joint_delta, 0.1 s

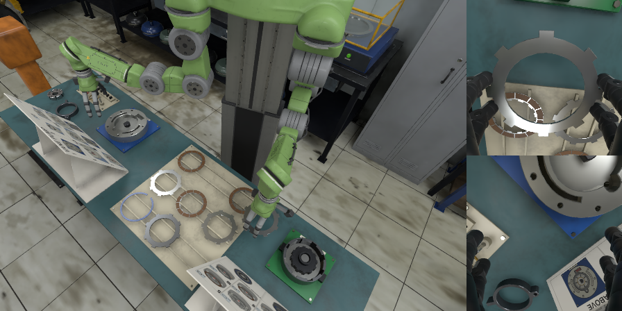R joints 81 -6 78 39 125 142 17, 154 -644 110, 0 0 -100, 89 45 0, 126, tips 18 -74 147, 18 74 147, -18 74 147, -18 -74 147. L joints -1 -41 86 66 122 146 -73, 411 186 86, -1 -1 -100, 96 -27 0, 110, tips 19 64 147, 18 -63 147, -18 -61 147, -18 62 147. Torso joints 776. Base. Camera 827 187 917, -60 -17 -78, -33 94 5

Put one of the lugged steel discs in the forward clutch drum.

R500500500500500499500500i500500500m500500500r500500500 L592584496412512471407485t500491502i500516502m500516502r500483502 B500500500
